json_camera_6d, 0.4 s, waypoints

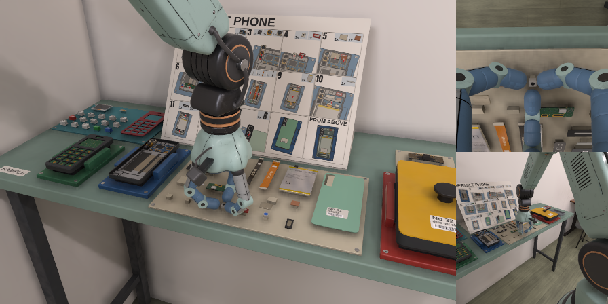R -7 92 641, 3 87 49, -62 -37 69, 13, tips 0 -15 133, 12 8 133, -13 8 132. Camera 397, -2 -88 -48
{"arm": {"position": [-0.007, 0.092, 0.641], "rotation": [-0.783, 0.323, -0.531, -0.621, -0.369, 0.692], "gripper": 0.013, "thumb": [0.000, -0.015, 0.133], "index": [0.012, 0.008, 0.133], "middle": [-0.013, 0.008, 0.132]}}

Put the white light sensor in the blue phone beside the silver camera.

{"arm": {"position": [-0.007, 0.092, 0.641], "rotation": [-0.783, 0.324, -0.531, -0.621, -0.369, 0.692], "gripper": 0.003, "thumb": [0.000, -0.010, 0.133], "index": [0.008, 0.005, 0.133], "middle": [-0.009, 0.005, 0.132]}}
